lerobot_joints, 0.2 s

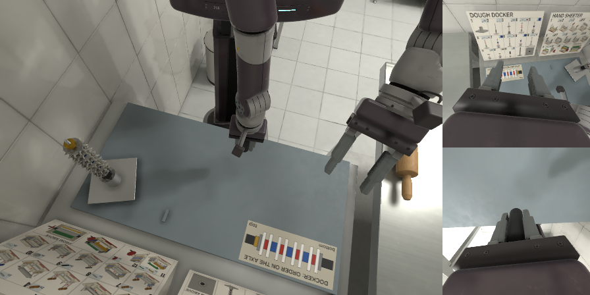R joints -31 47 53 69 1 11 -142, 368 -5 149, 1 1 -100, -14 -99 -1, 30. L joints 6 9 50 87 102 27 48, 561 143 438, 63 -38 -68, -53 -85 -1, 53. Torso joints 921. Base. Camera 708 -70 849, -42 -1 -91, -3 100 1
{"right_j1.pos": -30.9, "right_j2.pos": 47.1, "right_j3.pos": 52.6, "right_j4.pos": 69.0, "right_j5.pos": 1.0, "right_j6.pos": 10.7, "right_j7.pos": -142.0, "right_grip.pos": 32, "left_j1.pos": 6.0, "left_j2.pos": 8.9, "left_j3.pos": 49.5, "left_j4.pos": 86.9, "left_j5.pos": 102.0, "left_j6.pos": 26.6, "left_j7.pos": 48.2, "left_grip.pos": 57, "t1.pos": 921.2, "forward.pos": 0.0, "left.pos": 0.0, "turn_left.pos": 0.0}

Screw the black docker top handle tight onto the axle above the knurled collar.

{"right_j1.pos": -23.4, "right_j2.pos": 40.4, "right_j3.pos": 54.0, "right_j4.pos": 75.0, "right_j5.pos": -0.6, "right_j6.pos": 10.4, "right_j7.pos": -142.4, "right_grip.pos": 26, "left_j1.pos": 5.9, "left_j2.pos": 8.8, "left_j3.pos": 49.6, "left_j4.pos": 87.0, "left_j5.pos": 102.1, "left_j6.pos": 26.5, "left_j7.pos": 48.2, "left_grip.pos": 57, "t1.pos": 921.2, "forward.pos": 0.0, "left.pos": 0.0, "turn_left.pos": 0.0}
